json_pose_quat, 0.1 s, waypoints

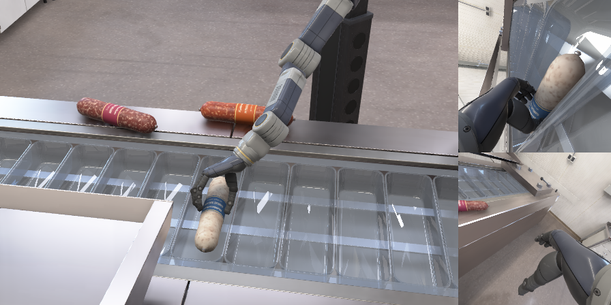R 429 -318 1147, 9 13 -99, 91 -42 3, 96, tips 15 -12 123, 21 106 124, 4 106 125, -13 107 122, -28 104 102. L 723 419 860, 44 38 -82, -71 71 -5, 52, tips 14 -14 125, 21 -83 126, 4 -80 126, -13 -77 122, -28 -79 109. Camera 1350 1362 1811, -48 -67 -57, -81 59 -1
{"right": {"position": [0.429, -0.318, 1.147], "rotation": [0.032, -0.839, -0.538, -0.074], "gripper": 0.096, "thumb": [0.015, -0.012, 0.123], "index": [0.021, 0.106, 0.124], "middle": [0.004, 0.106, 0.125], "ring": [-0.013, 0.107, 0.122], "little": [-0.028, 0.104, 0.102]}, "left": {"position": [0.723, 0.419, 0.860], "rotation": [0.289, -0.372, 0.877, 0.092], "gripper": 0.052, "thumb": [0.014, -0.014, 0.125], "index": [0.021, -0.083, 0.126], "middle": [0.004, -0.080, 0.126], "ring": [-0.013, -0.077, 0.122], "little": [-0.028, -0.079, 0.109]}}

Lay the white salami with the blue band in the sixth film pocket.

{"right": {"position": [0.429, -0.317, 1.147]}, "left": {"position": [0.723, 0.417, 0.865], "rotation": [0.284, -0.372, 0.878, 0.098], "gripper": 0.064, "thumb": [0.014, -0.006, 0.124], "index": [0.021, -0.088, 0.126], "middle": [0.004, -0.089, 0.126], "ring": [-0.013, -0.084, 0.122], "little": [-0.028, -0.086, 0.109]}}
